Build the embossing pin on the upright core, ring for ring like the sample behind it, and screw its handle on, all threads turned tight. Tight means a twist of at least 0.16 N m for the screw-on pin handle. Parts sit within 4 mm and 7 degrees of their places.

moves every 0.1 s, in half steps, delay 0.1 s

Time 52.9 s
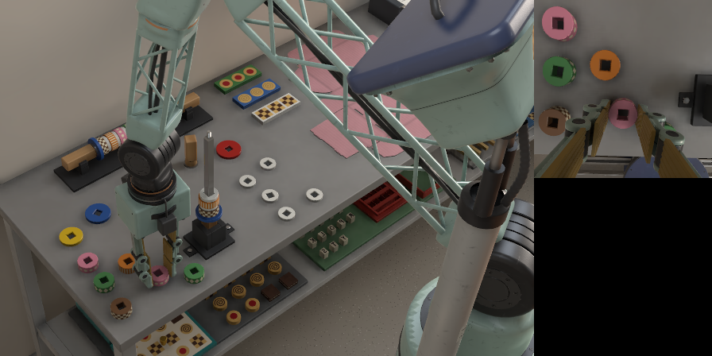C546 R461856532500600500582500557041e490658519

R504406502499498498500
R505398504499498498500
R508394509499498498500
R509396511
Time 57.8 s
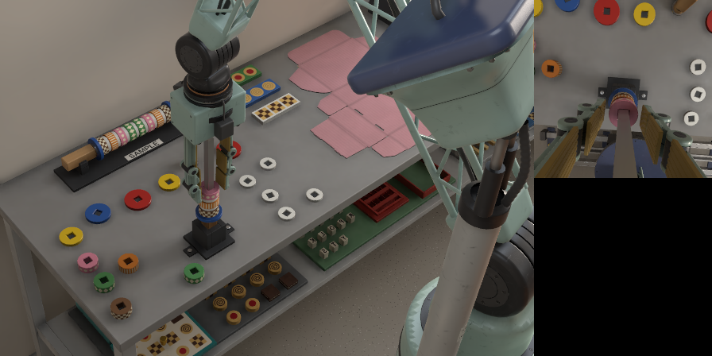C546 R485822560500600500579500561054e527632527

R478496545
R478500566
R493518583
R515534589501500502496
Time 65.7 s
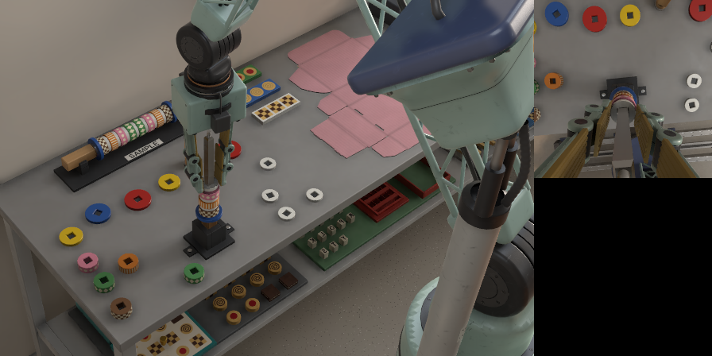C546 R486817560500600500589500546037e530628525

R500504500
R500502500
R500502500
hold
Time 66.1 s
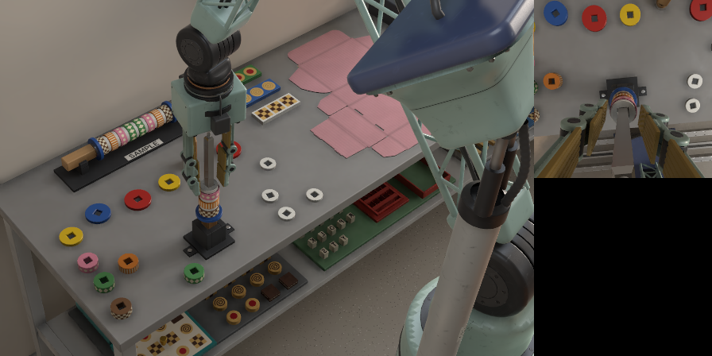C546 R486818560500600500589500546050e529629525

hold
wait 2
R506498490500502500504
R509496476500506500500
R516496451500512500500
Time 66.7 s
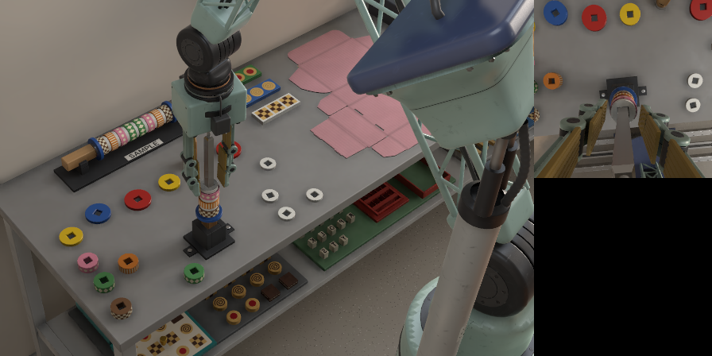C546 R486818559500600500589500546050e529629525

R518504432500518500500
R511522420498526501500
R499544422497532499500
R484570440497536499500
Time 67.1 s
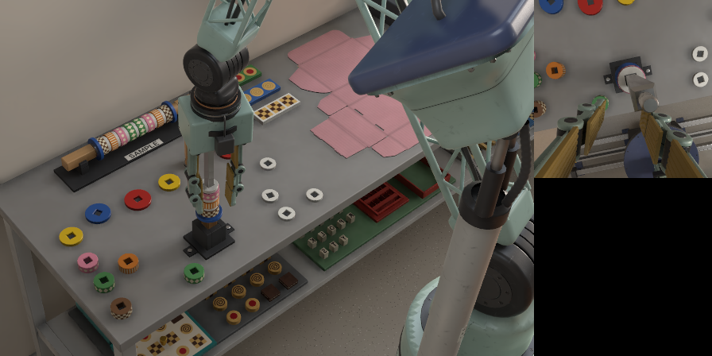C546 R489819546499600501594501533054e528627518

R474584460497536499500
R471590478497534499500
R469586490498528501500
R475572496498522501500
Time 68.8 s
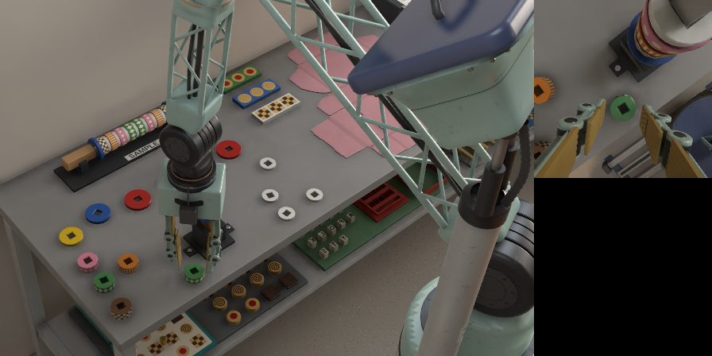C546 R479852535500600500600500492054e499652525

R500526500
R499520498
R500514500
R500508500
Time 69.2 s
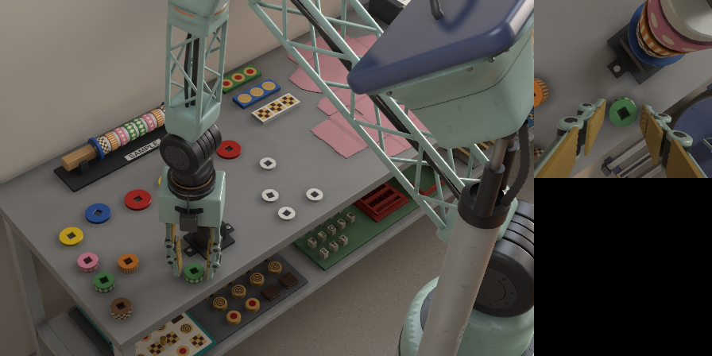C546 R479857535500600500600500492054e495656527

R500506500500500500481
hold
R500502500
hold
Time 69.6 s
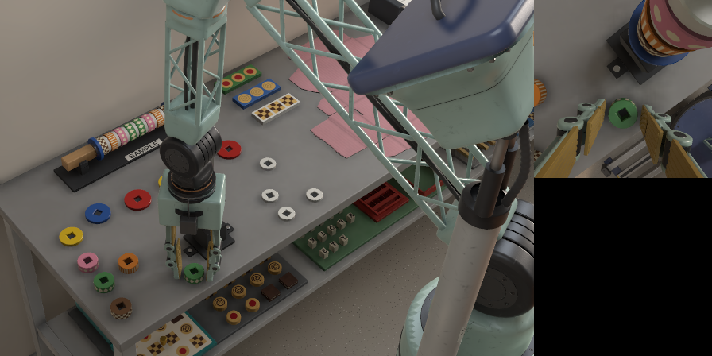C546 R479859536500600500600500492054e494657527

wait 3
R500500500500500500493
R500500500500500500504
hold
hold
R500488500
R500470500
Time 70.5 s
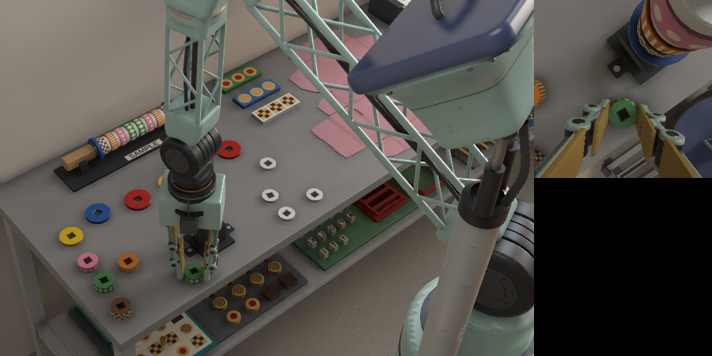C546 R479859535500600500600500492041e494657527

R502442499
R501418502
R504400502
R502394503
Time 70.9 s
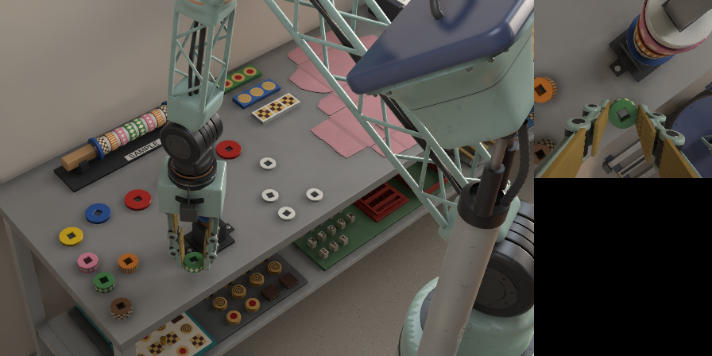C546 R479847536500600500600501492041e502647523

R505392504
R507392508499498498500
R506394510499496498500
R507392512499496498500
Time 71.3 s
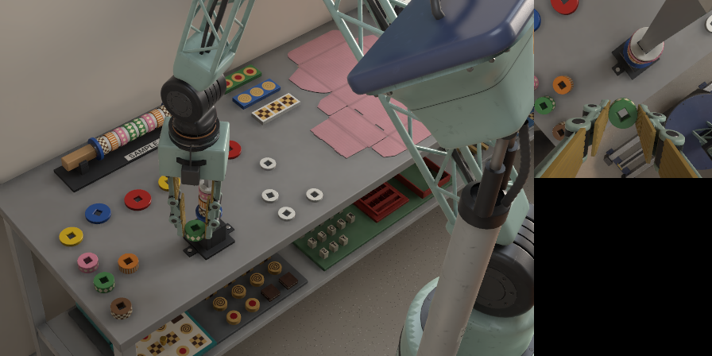C546 R480823537499600500600501493041e521630514

R507392517499494498500
R509394520499494498500
R511396526499494498500
R512400532499492498500
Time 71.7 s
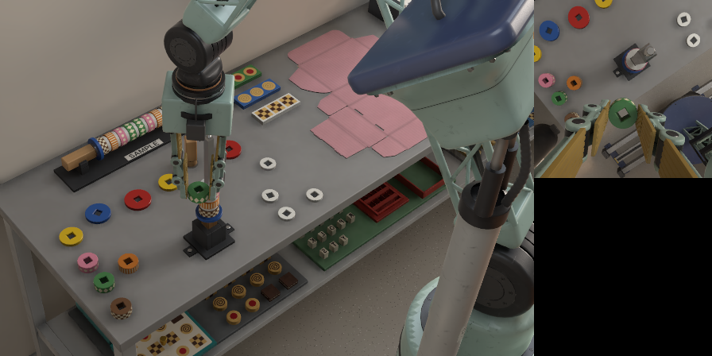C546 R482799540499600500600501497041e540617506

R513408546501492497500
R511422558501494497500
R510450564501496497500
R507478563
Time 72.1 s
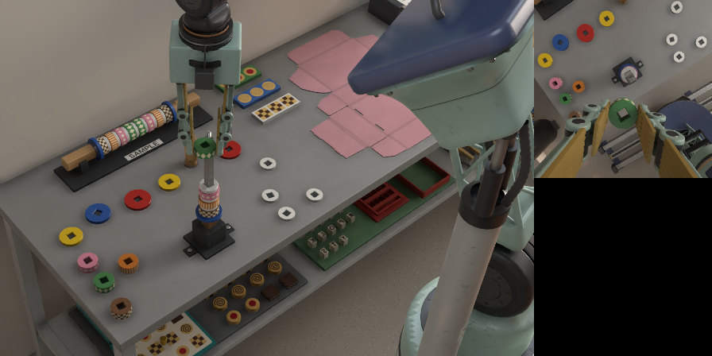C546 R485779549499600499600501502041e554611502

R503498549502498499500
R501504530
R501504513
hold
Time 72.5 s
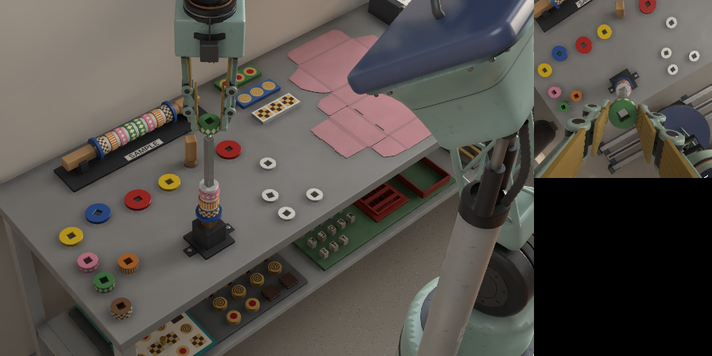C546 R486776560500600499600501504041e554612506

hold
hold
R498510501
R497520499
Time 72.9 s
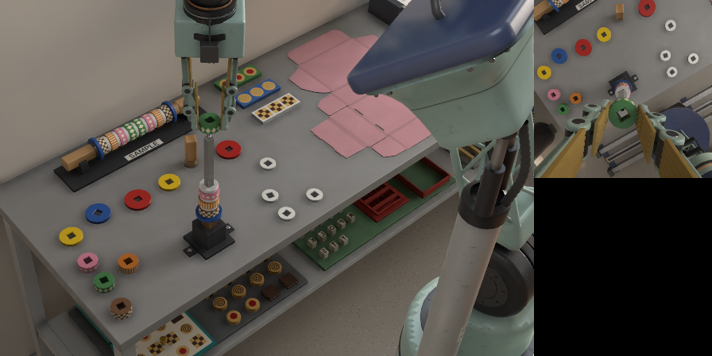C546 R486776560500600500600500504041e554612506

R497526499
R500526500
R500528500
R500534500
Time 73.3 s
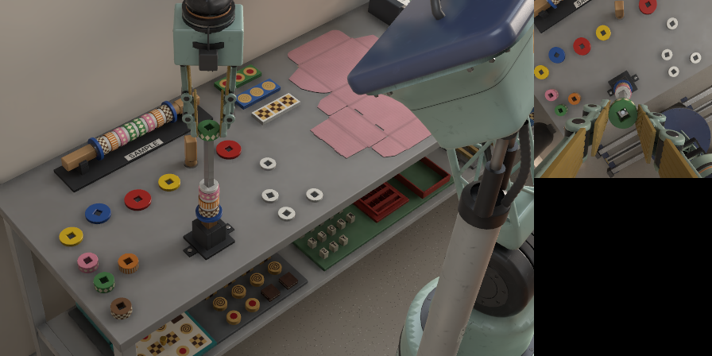C546 R486782560500600500600500504041e551613509

R500546500
R500562500
R500574500
R500576500
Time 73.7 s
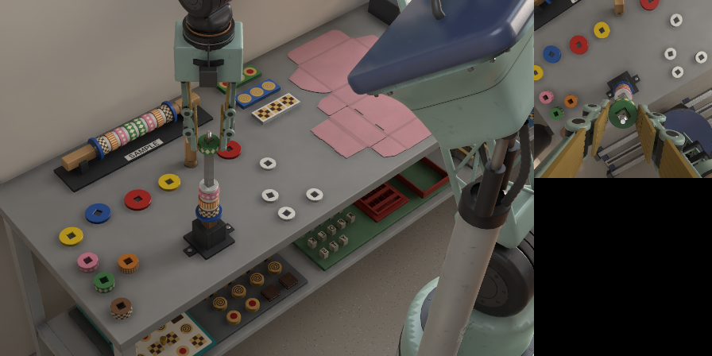C546 R486792560500600499600500504041e545617513

R500572500
R500562500
R500548500
R500536500
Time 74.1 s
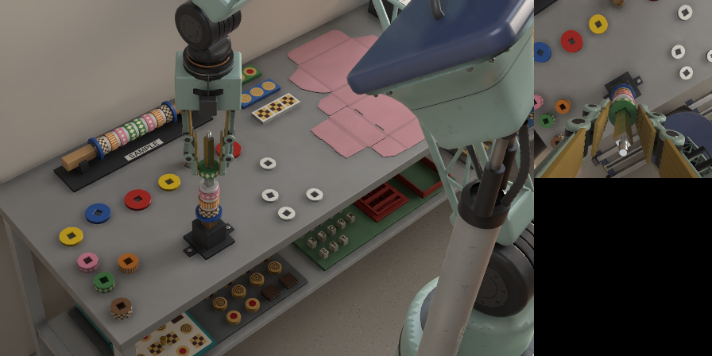C546 R486808560500600499600500504041e535624521

R500524500
R500518500
R500512500
R500506500500498500513
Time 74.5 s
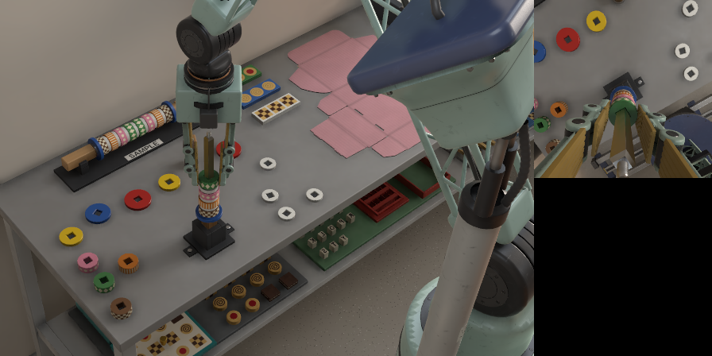C546 R486814560500600500600500504041e532627524

R500502500
R500502500
hold
hold
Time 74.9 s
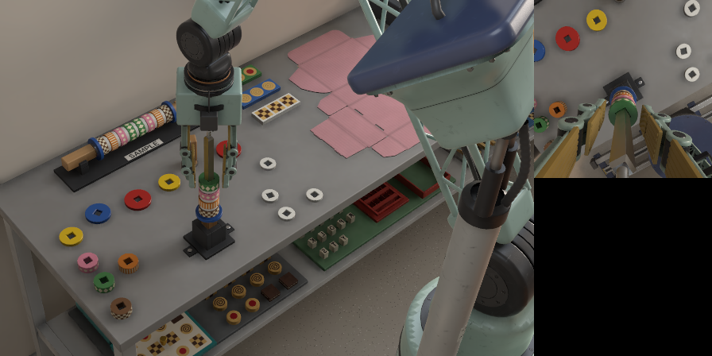C546 R486815560500600500600500505054e531628525

hold
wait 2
R499502510
R499506526
R504516546
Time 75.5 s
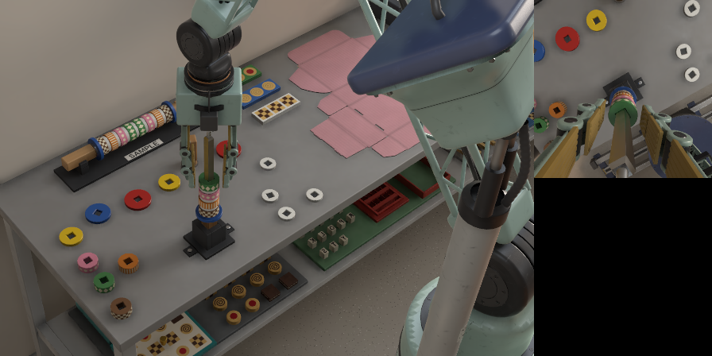C546 R486816561500600500600500505054e531628525

R513526562
R530538571
R545548569503500501496
R554556561
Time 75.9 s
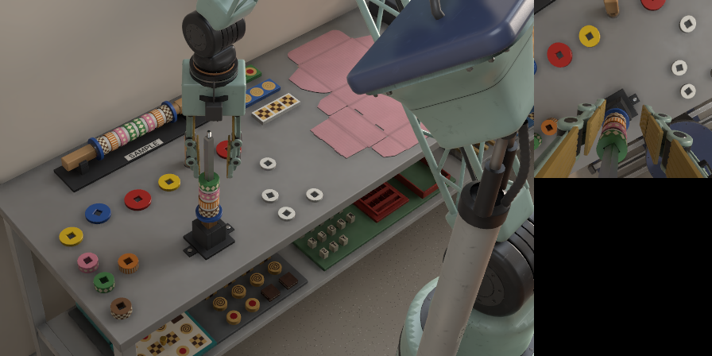C546 R489821573500600499600500505054e530633535

R561560553
R566564545
R568566537
R565564532
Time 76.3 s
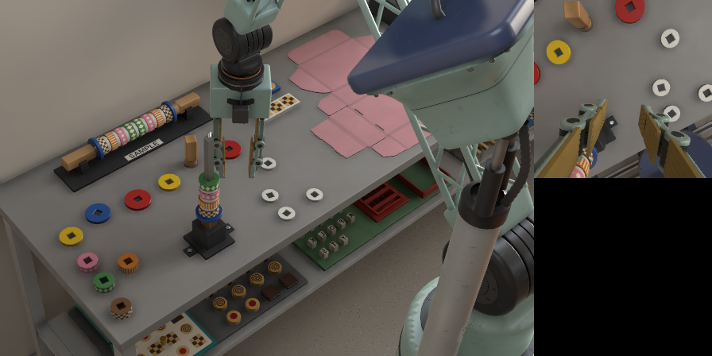C546 R501834585499600499600501505050e533641550

R561560529
R553552523
R541540515
R528528509
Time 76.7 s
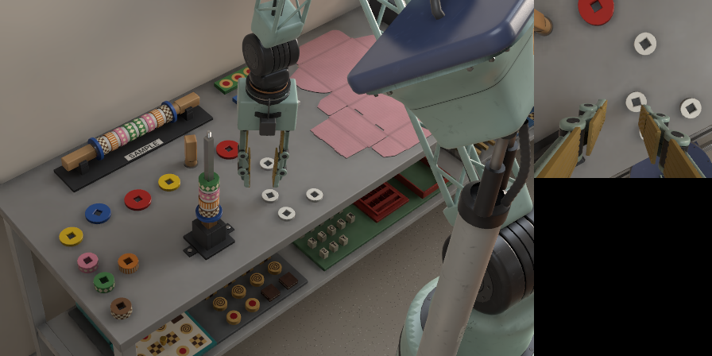C546 R514847592499600499600501505050e535650564

R517516506
R508508502
hold
hold
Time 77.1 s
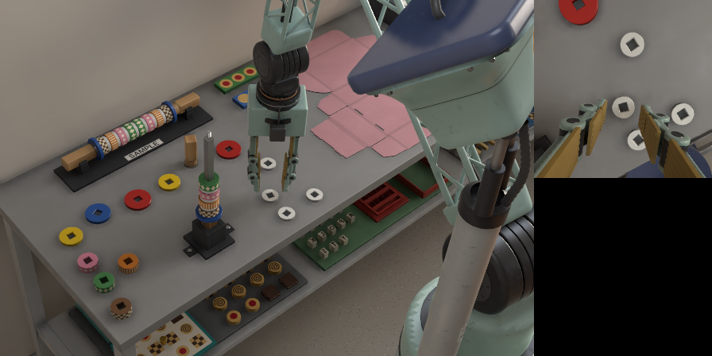C546 R519852594499600500600501505050e536653568

hold
R499508498
R499518498
R500524500
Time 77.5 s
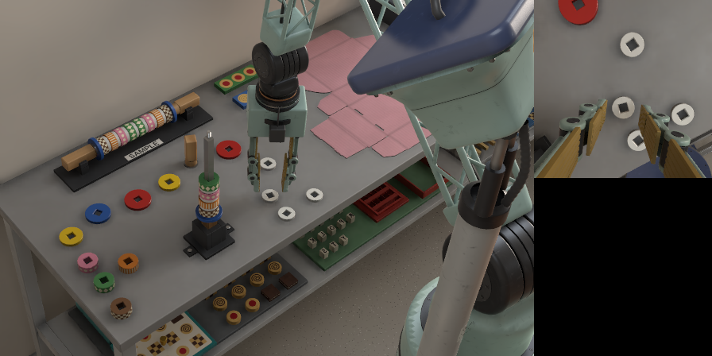C546 R518852593500600500600500505050e536654568

R502524499
R502522499
R500518500
R500510500
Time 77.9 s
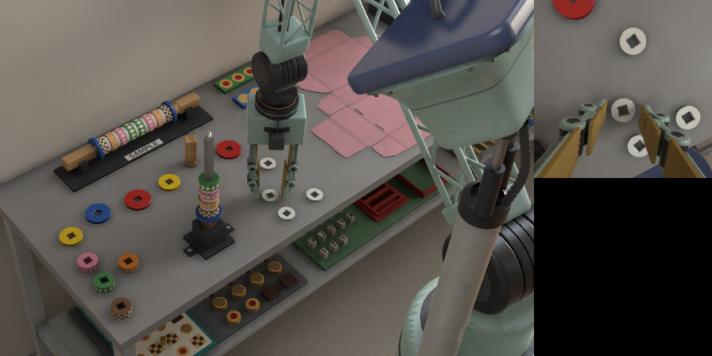C546 R519858593500600500600500505050e534658571

R500506500500500500481
R500504500
R500504500
hold
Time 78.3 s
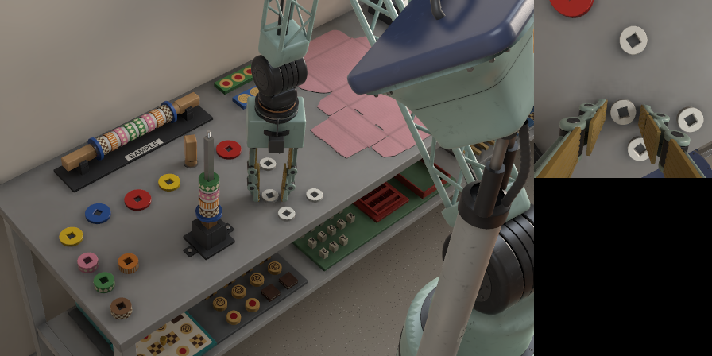C546 R519859593500600500600500505046e533659572

hold
hold
R500500500500500500493
R500500500500500500504
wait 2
R500488500
R500470500
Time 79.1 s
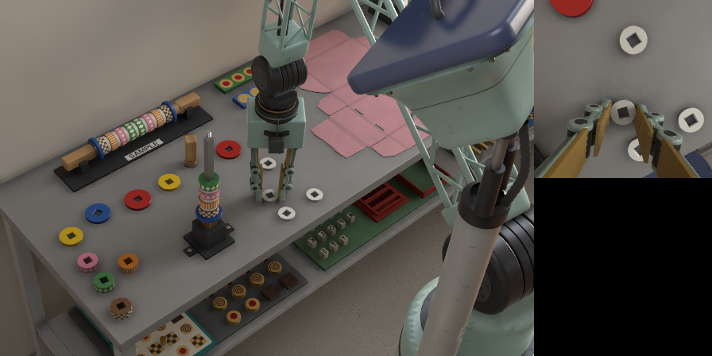C546 R519859593500600500600500505037e533660572

R500440500
R497418499
R494400494
R489396493
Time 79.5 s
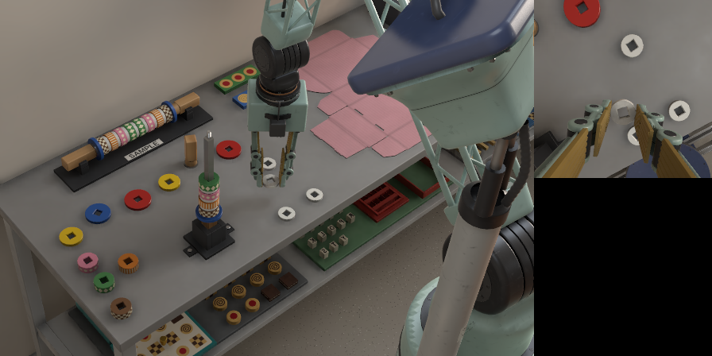C546 R518845593499600501600501505037e538650565

R484392488497498499500
R480394486497494499500
R476396482497490499500
R472398479497490499500
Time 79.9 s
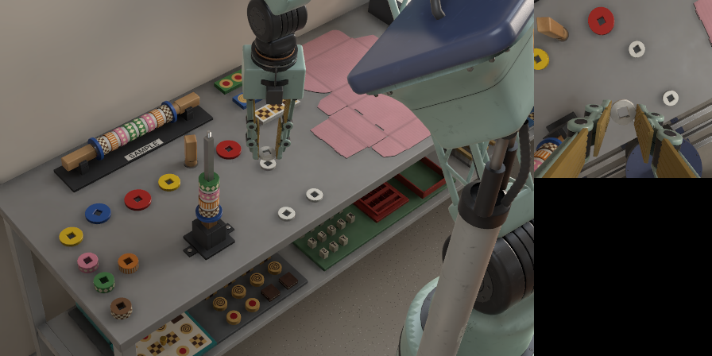C546 R515821590499600501600501508037e546633548

R467398475497490499500
R464400470497488499500
R459404466497488499500
R456408463497488499500
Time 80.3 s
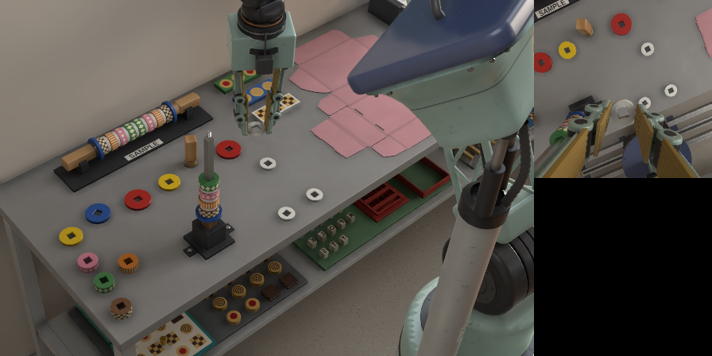C546 R508799584500600501599500516037e552621531

R452410458497488499500
R447416452498488501500
R443432443497490502500
R439450436496490500500
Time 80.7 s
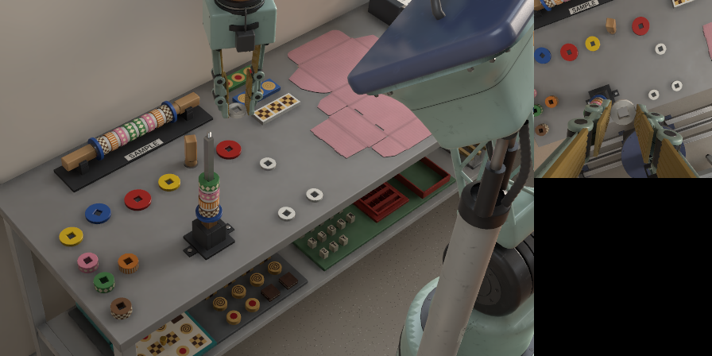C546 R497780575500600502597499525037e556613515

R448478438496492500500
R459502445497494502500
R473514462
R485514479
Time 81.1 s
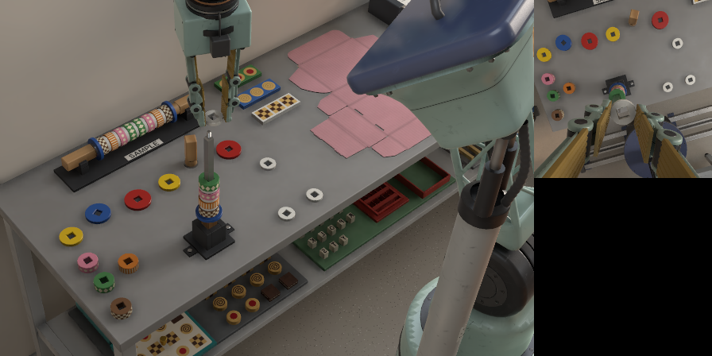C546 R487776562501600501596499530037e555611507

R493510492
R498504497
hold
hold
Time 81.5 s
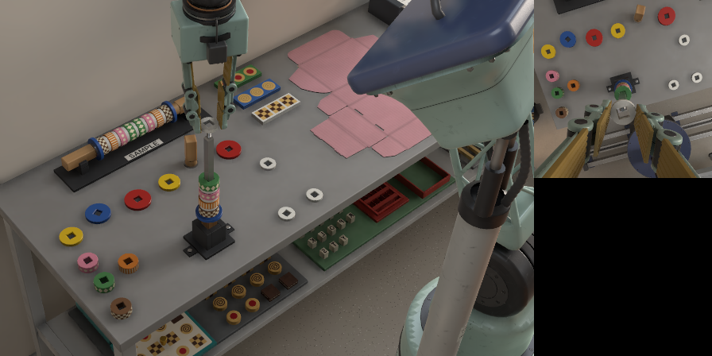C546 R486777560500600500596500530037e553612507

R500510500500498500500
R499520498
R499528498
R500528500
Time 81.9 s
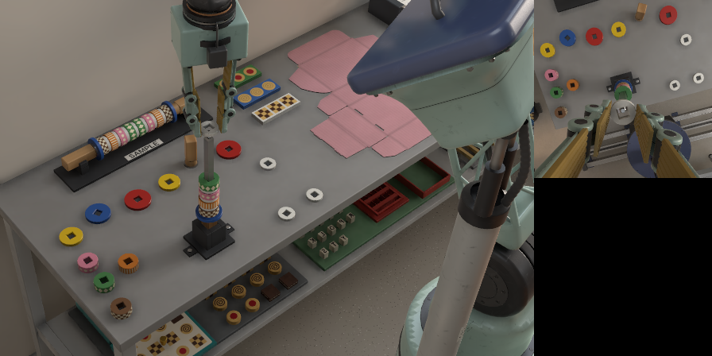C546 R486780560500600499595500530037e552612508

R500532500
R500538500
R500556500
R500570500
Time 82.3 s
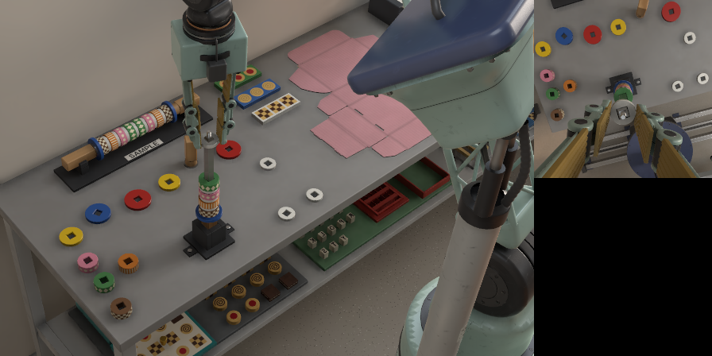C546 R486788560500600499595500530037e548615511

R500578500
R500572500
R500556500
R500540500
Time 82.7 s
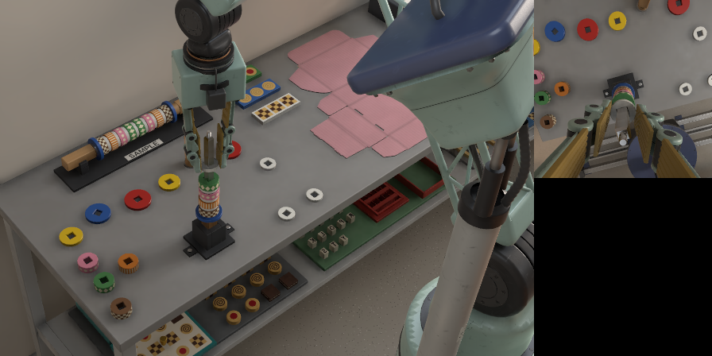C546 R486805560500600499595500530037e539622518

R502528499
R500522500
R500514500
R500508500500500500513
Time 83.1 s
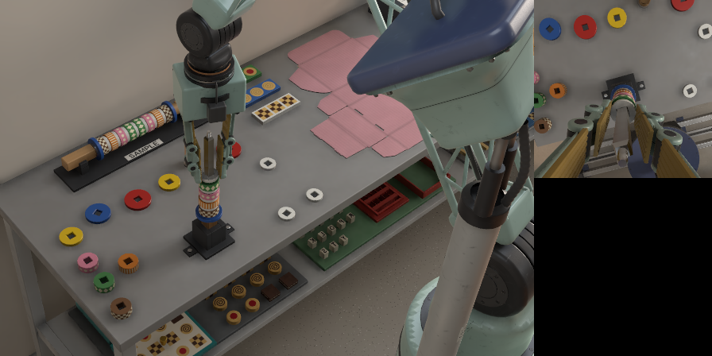C546 R486811560500600500595500530037e534625522

hold
R500502500
hold
hold
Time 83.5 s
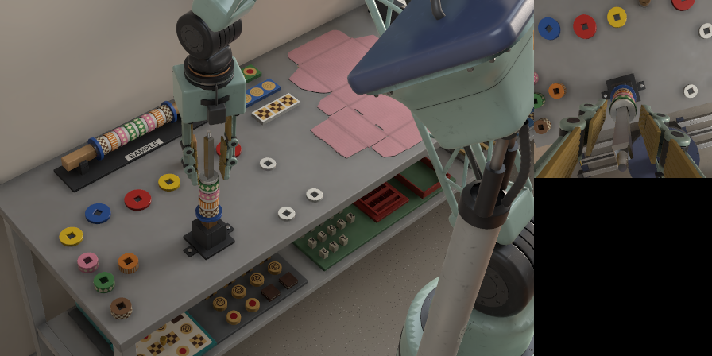C546 R486811560500600500595500530050e533626522

hold
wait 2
R505502488500500500504
R507506473
R503514450502502499500
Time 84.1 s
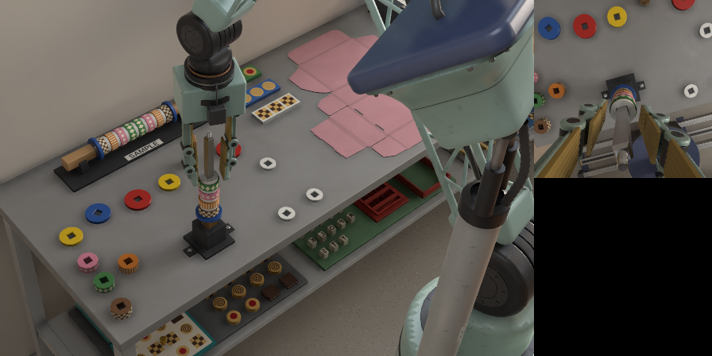C546 R486812559500600499595500530051e533625522

R493526432500504500500
R466542430500504500500
R445552437500504500500
R426558448497504499500
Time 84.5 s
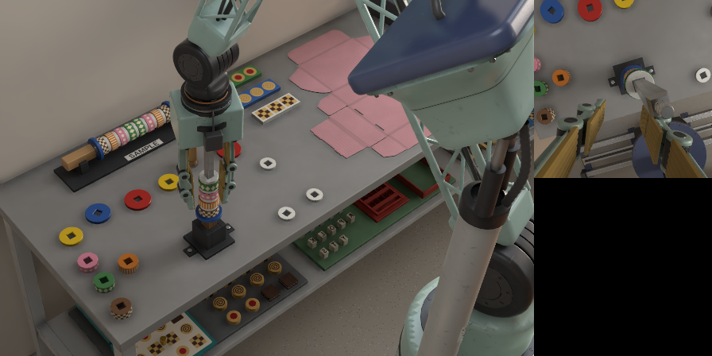C546 R484817546500600501596500528054e527627517

R422554458498506501500
R415556466497506502500
R413556470498504504500
R411556475498504504500
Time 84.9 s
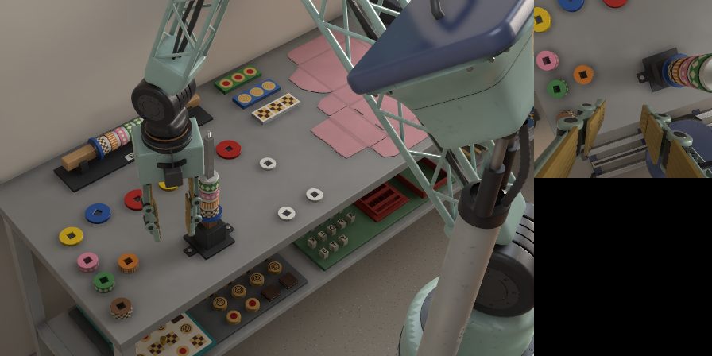C546 R467830536502600501597498524054e509638514

R411554475498506504500
R412554480500506504500
R415552482500504504500
R428544484
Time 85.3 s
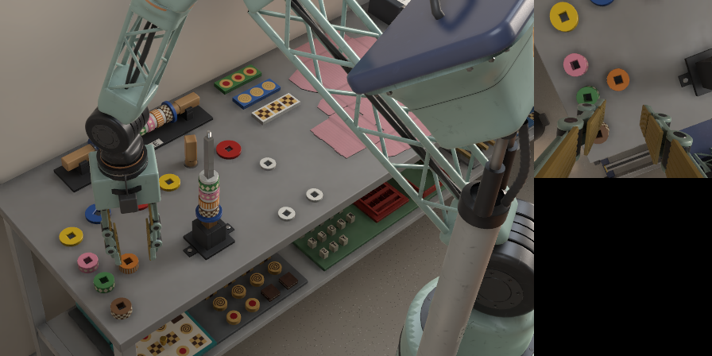C546 R448842531502600500598498520054e493651512

R444536491499502505500
R464522493
R477512497
R488506500
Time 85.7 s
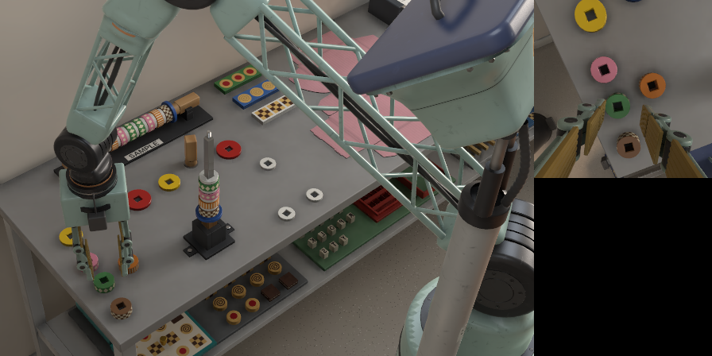C546 R435850528502600500598498519054e484660510

hold
hold
hold
hold
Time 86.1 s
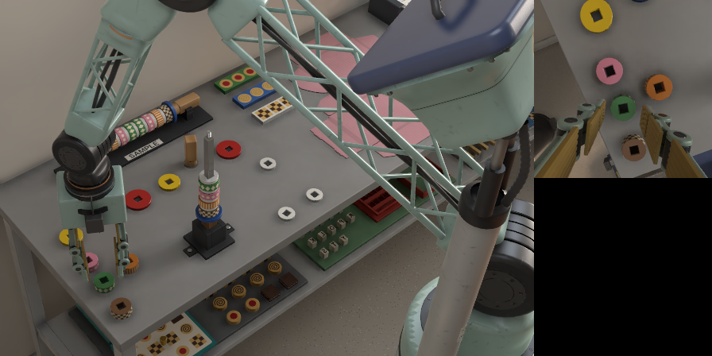C546 R434851528500600500598500519054e483661510

hold
hold
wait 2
R501508502
R501518502
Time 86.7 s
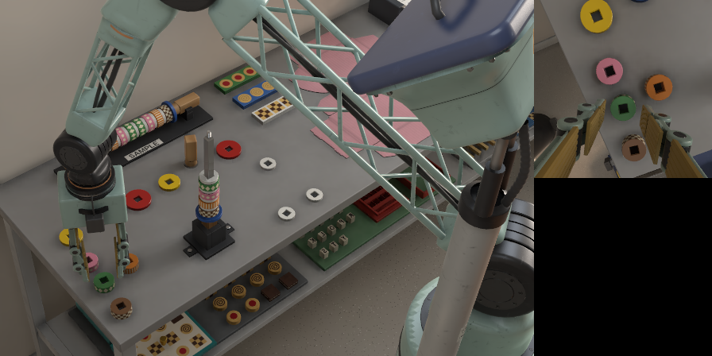C546 R434851528500600500598500519054e483661510

R500524500
R499526498
R500522500
R500518500
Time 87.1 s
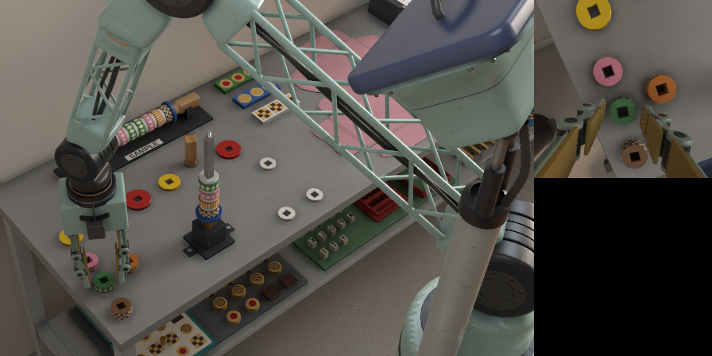C546 R434856528500600500598500519054e481664511

R500510500
R500506500500502500481
R500504500
hold
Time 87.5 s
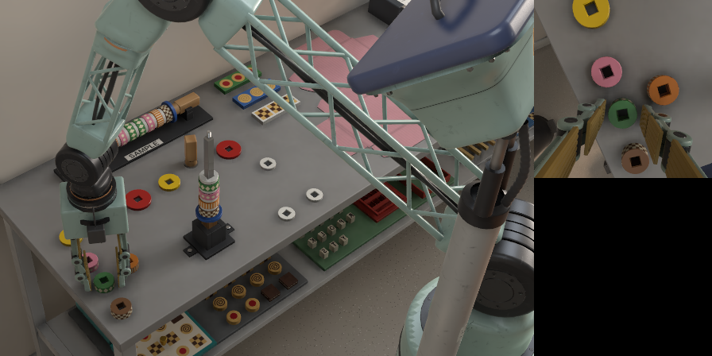C546 R434859528500600500598500518051e480666512

R500502500
hold
hold
R500500500500500500493
R500500500500500500504
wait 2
R500488500
R500472500
